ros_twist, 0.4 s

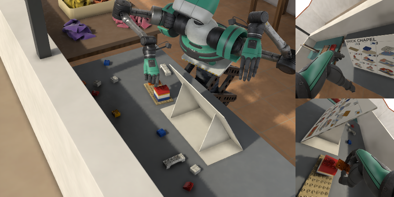R 485 3 100, 1 -1 -100, 59 80 0, 16, tips 17 25 107, 17 67 107, 6 45 63, -10 42 56, -22 42 51. L 390 423 338, 0 0 -100, -91 -42 0, 96, tips 15 12 123, 21 -106 124, 4 -106 125, -13 -107 122, -28 -104 102. Base. Camera 1584 971 1189, -57 -53 -63, -68 73 0

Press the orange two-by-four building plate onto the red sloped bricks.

right_twist: {linear: {x: -0.063, y: 0.043, z: -0.029}, angular: {x: 0.00, y: 0.00, z: 0.34}}
right_gripper: {position: 0.001}
right_thumb: {thumb_x: 0.000, thumb_y: 0.000, thumb_z: 0.000}
right_index: {index_x: 0.000, index_y: 0.000, index_z: 0.000}
right_middle: {middle_x: 0.000, middle_y: 0.000, middle_z: 0.000}
right_ring: {ring_x: 0.000, ring_y: 0.000, ring_z: 0.000}
right_little: {little_x: 0.000, little_y: 0.000, little_z: 0.000}
left_twist: {linear: {x: 0.000, y: 0.000, z: 0.000}, angular: {x: 0.00, y: 0.00, z: 0.00}}
left_gripper: {position: 0.096}
left_thumb: {thumb_x: 0.000, thumb_y: 0.000, thumb_z: 0.000}
left_index: {index_x: 0.000, index_y: 0.000, index_z: 0.000}
left_middle: {middle_x: 0.000, middle_y: 0.000, middle_z: 0.000}
left_ring: {ring_x: 0.000, ring_y: 0.000, ring_z: 0.000}
left_little: {little_x: 0.000, little_y: 0.000, little_z: 0.000}
cmd_vel: {linear: {x: 0.000, y: 0.000}, angular: {z: 0.000}}
